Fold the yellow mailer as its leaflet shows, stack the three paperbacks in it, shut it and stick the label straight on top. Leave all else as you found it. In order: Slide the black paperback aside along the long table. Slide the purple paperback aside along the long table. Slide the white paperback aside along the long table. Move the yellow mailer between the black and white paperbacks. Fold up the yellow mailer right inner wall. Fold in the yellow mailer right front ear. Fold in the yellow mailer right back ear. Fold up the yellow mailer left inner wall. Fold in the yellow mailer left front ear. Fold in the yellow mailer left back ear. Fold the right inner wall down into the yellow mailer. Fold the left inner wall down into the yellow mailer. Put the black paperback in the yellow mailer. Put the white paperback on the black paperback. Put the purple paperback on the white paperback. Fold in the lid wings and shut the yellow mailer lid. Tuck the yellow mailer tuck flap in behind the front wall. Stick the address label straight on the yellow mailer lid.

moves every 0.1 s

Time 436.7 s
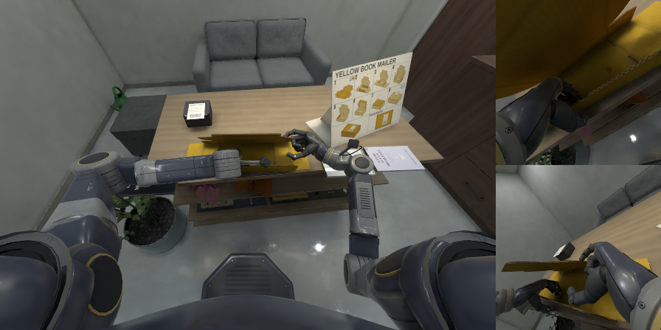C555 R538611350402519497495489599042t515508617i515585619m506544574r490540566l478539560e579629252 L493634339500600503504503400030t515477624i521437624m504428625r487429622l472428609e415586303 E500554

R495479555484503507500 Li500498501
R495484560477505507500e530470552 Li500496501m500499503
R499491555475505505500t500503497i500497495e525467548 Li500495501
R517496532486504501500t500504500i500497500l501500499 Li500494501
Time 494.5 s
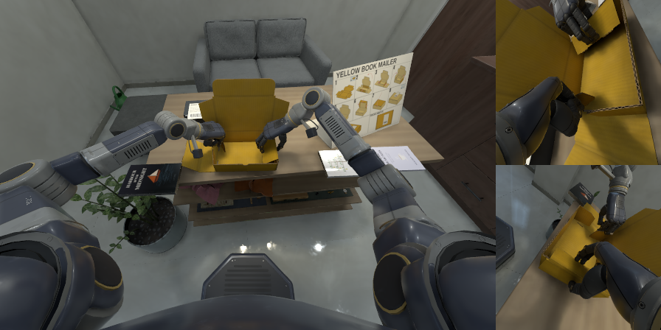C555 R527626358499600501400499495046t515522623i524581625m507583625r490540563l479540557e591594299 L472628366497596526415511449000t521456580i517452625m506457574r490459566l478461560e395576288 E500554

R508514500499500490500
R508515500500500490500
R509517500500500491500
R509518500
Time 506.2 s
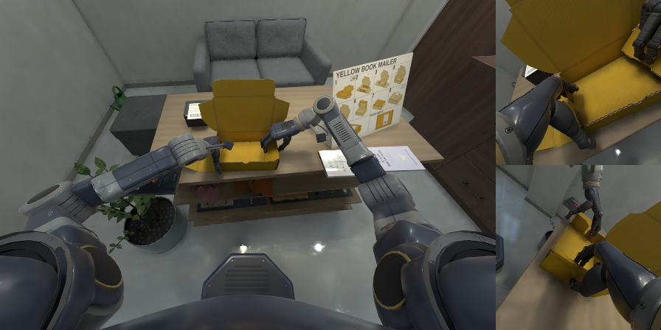C555 R529627359480598500402480495036t515526624i524576625m506578625r490541562l478540556e592599295 L477629350520598507503507400096t515520619i521398626m506396625r486399621l472402606e398591283 E500554

R506513499499500495500 Lt499502499i500486494m498491496r502490497l500489494
R506514499499500493500 Lt500502498i500487493m498491495r502490497l500488492
R506516499499500492500 Lt500501499i500491495m498491495r502489496
R507517499500500492500 L500499501i501494496m498492496r503488495l499494495
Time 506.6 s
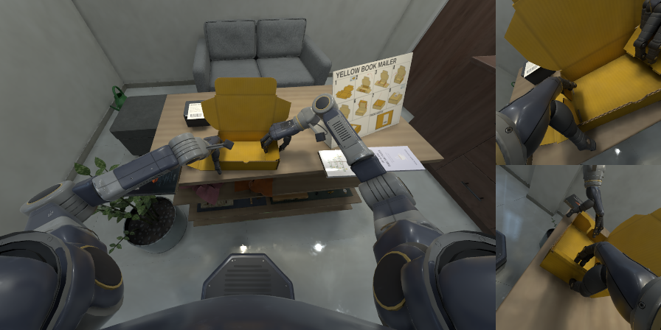C555 R529628359484599500401484495036t516526624i524576625m506577625r490541562l478540556e593598296 L477629350520598506503506400096t515522617i520388622m506387621r485388618l472388597e398591284 E500554

Li501496496m497493496r503490495l500498499
Lr504493497l500499499
Li500498498m497496498
Li500499499m497497499r504499499
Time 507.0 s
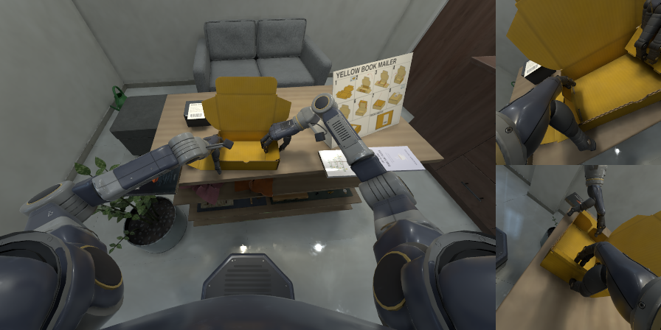C555 R529628359485599501401485495036t516526624i524576625m506578625r490541562l478540556e593598296 L477629350520598506504506400096t515522618i521384618m505382618r486379614l472386595e398591284 E500554

Lm497497500r504501500
Lm497498500
Lr505502501
Lm496499500r505502501
R506516499 Lm496499500r505503501
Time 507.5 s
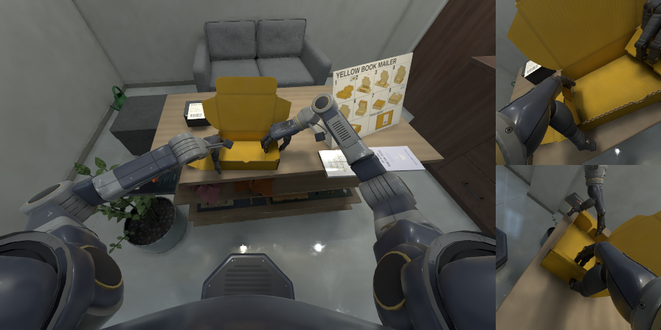C555 R529628359485599500401485495036t516526624i524576625m506578625r490541562l478540556e593598296 L477629350520598506504506400096t515522617i521384618m505382619r486380615l471386595e398591284 E500554

R504511499499500497500 Lm496499500r505503501
R502506499500500499500 Lr505504501
R501502499500500500500 Lm496499499
R501499499r500500499 Lm496499499r505504501
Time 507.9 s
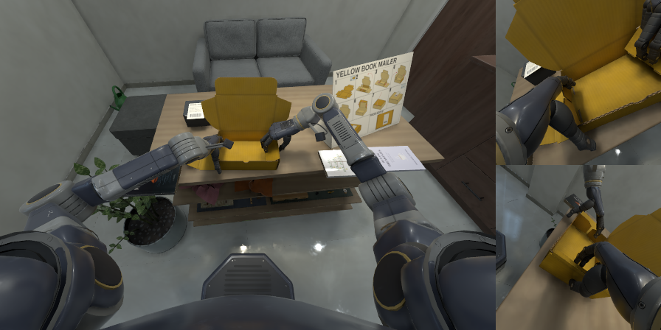C555 R529627358483599500402483495036t516524624i524574625m506575625r490541562l478540556e592598295 L477629350520598507503506400096t515522618i521384618m505383620r487382615l471386595e398591283 E500554

R501499499i500495500m500495499l501500499 L500499501501500499500
Rm500497499r500500498 L500498502502500499500m495499499r506504501e499498500
Rr500500498l500500498 L500498502503500500500r506504502
Rt500504500i500497500r500501498 L500498502503500500500
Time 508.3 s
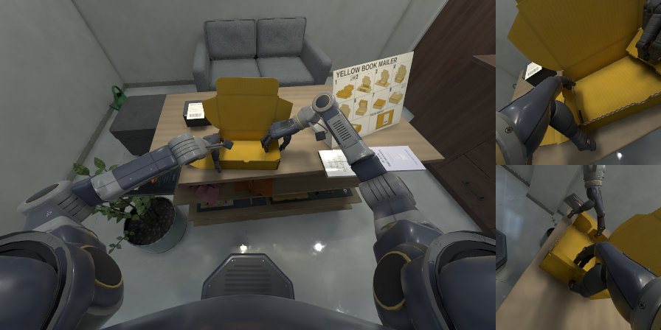C555 R529627358484599500401484495036t516523624i524573625m506574625r490541560l478540555e592598295 L477628351520598510503509400096t515522618i521384618m505385620r487383615l471386595e397590283 E500554

Rt500502500i500498500m500499500 Lm495497499
Rt500502499r500500501 L500499501
R500501498t500501499l501500501 Lm494496498
Rr500499502l501500502 Lm494495498r507504501
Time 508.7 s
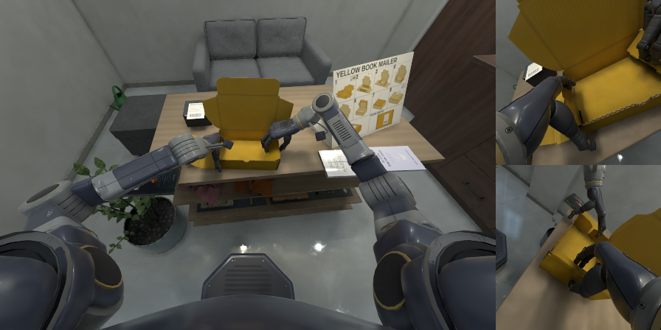C555 R529626358484599500401484495037t516522624i524573626m506574625r490541561l479540555e592598295 L477628352520597510503510401096t515522618i521384618m505385620r487383616l471386595e398591283 E500554

Rt499501500m501500500r500499502 L500499499
Ri500499500r500499502l500500502
R500501498500500499500t500505499i500497499m500499500r500500502
R502504497500503498500t500508499m499498500r500500501 Lm493495498
R504506497500505498500
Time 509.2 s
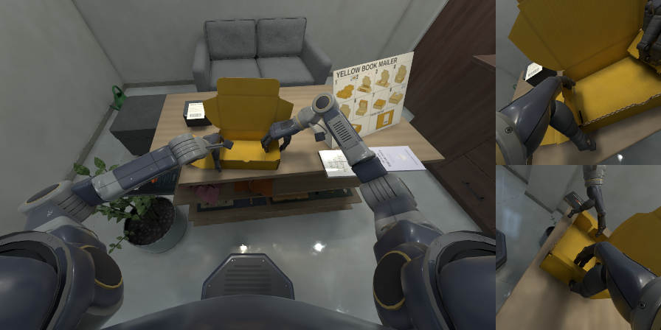C555 R529627358486599501401486498036t515523624i523574625m506575625r490541563l479540557e593598294 L477628352520597510503510401096t515522618i521384618m505385620r487383616l471386595e398591283 E500554

R505507497499503496500t501507499 Lm493495497
R505508498499501493500 Lm493495497r508505501
R504509499500500491500r500500499
R504510499500500491500t501503499i500494500m500494499
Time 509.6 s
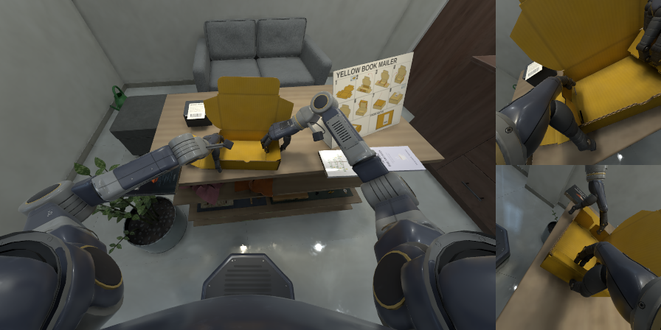C555 R530627358493600501400493500036t515525624i524575625m506577625r490541563l479540557e594597295 L477629352520597510503509400096t515522618i521384618m505385620r487382615l471386595e398591283 E500554

R505511499499500490500 Lm492494497
R505512499499500489500
R505512498499500489500 Lm492493497
R506513498499501491500e500494504
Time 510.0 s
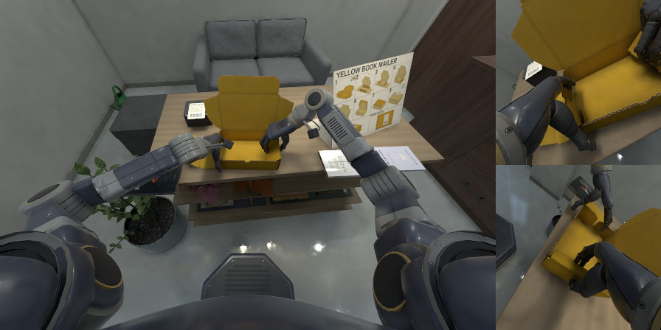C555 R530626358503600501400503500036t515524624i524575625m506576624r490540563l479540557e593594298 L477629352520597510503509400096t515522618i521384618m505384620r487382615l471386595e398591283 E500554

Lr509506502
R508513499499500495500
Lm491493497
Lr509507502
hold
Lm491494496
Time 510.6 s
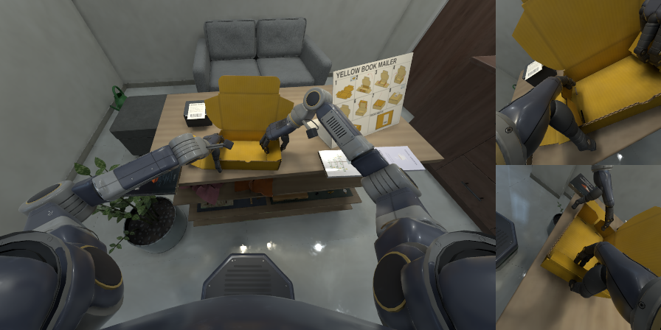C555 R530627358504600501400504500037t515524624i524575625m506576624r490540563l479540557e593593298 L477629352520597510503509400096t515522617i521384618m505384620r487382615l471386595e398591283 E500554

L501496500r510508502
L501485500
L502474500m490493496
L507470501501499500500
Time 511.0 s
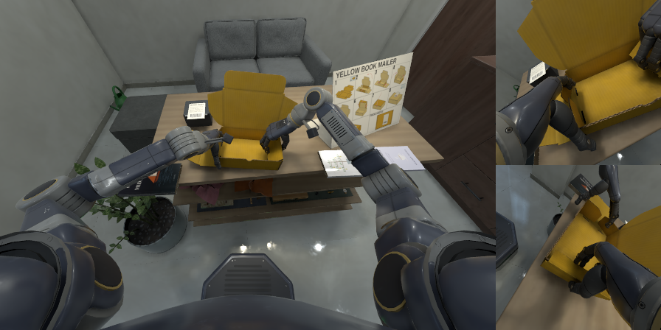C555 R530627358504600501400504500038t515521624i524574625m506574623r490540563l479540557e593593298 L477623352520598509503509400096t515522617i521384618m506385620r486382615l472386595e398588285 E500554

L513473504501498502500t500496502i500503502m494499501r506509504l500504503e509482522
L520484509498496505500t500495503m497502502r504507504
L526493514496495508500t500497502i500504503m498502503r503506503l500505504
L529500516495495510500t501502498i500504502m498502502r503506503l501505504
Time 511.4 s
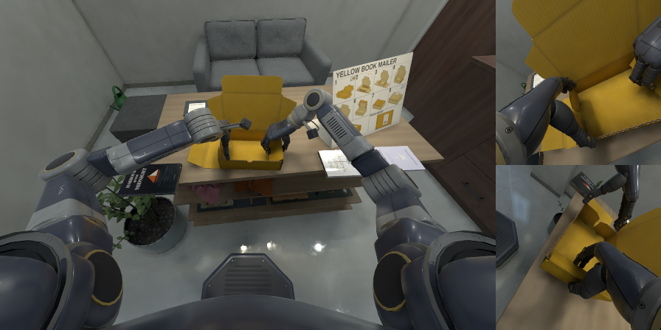C555 R531628358505600500400505500038t515519624i524571625m506572623r490540563l479540557e593593298 L485616356512599506507506400096t515518620i521387620m503388623r488388618l471390599e407581299 E500554

L528510513495495510500i500505503r499504503
L523517510496496507500t500493502i500503501m500502500
L518522509496498504500t500477507i500509503m500505500e527500513
L512525507496499502500t500499501i500501501m500501500r500501500
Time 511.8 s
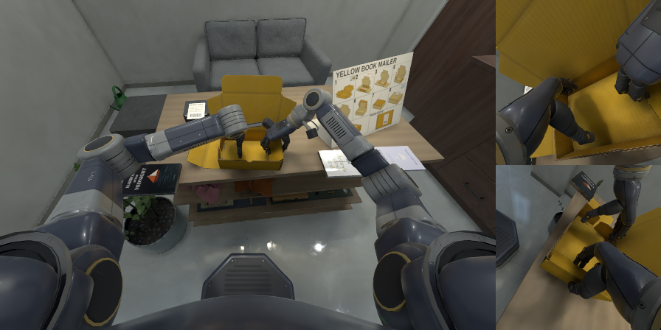C555 R531627358506600501400506500038t515519624i524571625m506573623r490540563l479540557e593593298 L495624361501600498513498401096t515507623i521396624m504394624r487392621l472395601e423578309 E500554

L507525504t500504500
L503522502499500500500t500506500
L501517501499500499500t500500501
L500514501498500499500
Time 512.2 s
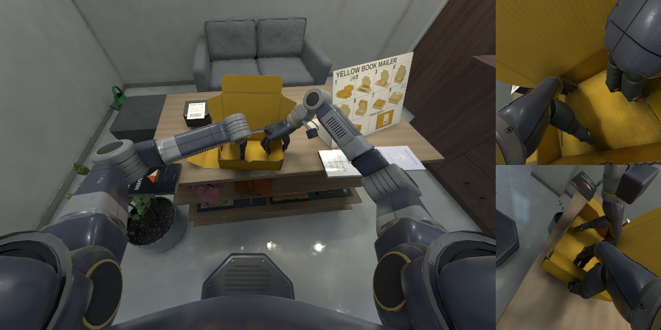C555 R531627358506600501400506500038t515519624i524571625m506573623r490540563l479540557e593593298 L496633362501600495513495401096t515514623i521393624m504393624r487392621l472395602e426582308 E500554

L500511501
L500510501499500500500m501499501
R501508499 L500513501e501502499
R499505499500499500500l500500499 L499516500e501503499
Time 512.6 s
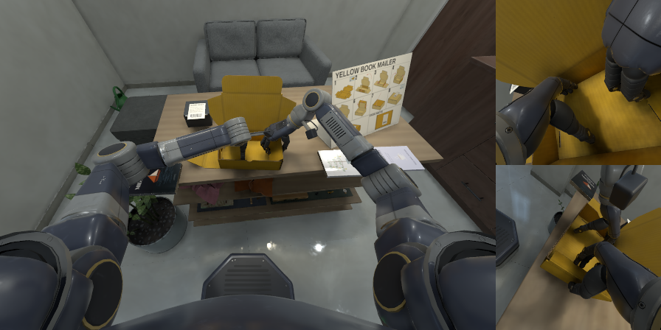C555 R531628359506600501400506501038t515519624i523571625m506573624r490540563l479540557e593593299 L496635364501600499513498401096t515513623i521393624m503394624r487392621l472395602e426584309 E500554

R496502499500499501500t501507500i500498500 L499518500e501505499
R495499500499500501500t500503500i500499500m500499500l501500500 Lm502496502
R495496500t500501500i500501500m500501500l500500501
Rt501503499 L499515500489501499500m503495502
